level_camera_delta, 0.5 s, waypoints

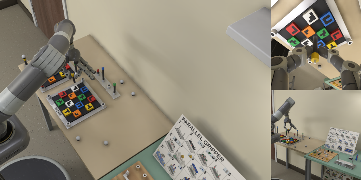R -276 1305 1089, 7 96 -26, 100 -8 -2, 8, tips 0 -19 176, 30 111 168, 0 13 178, -30 111 168. Base. Camera 1476, 4 79 61, 100 -5 0

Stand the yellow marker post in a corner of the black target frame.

R361532461500512501492t500502499i500505495m500495499r500500500 B500500500
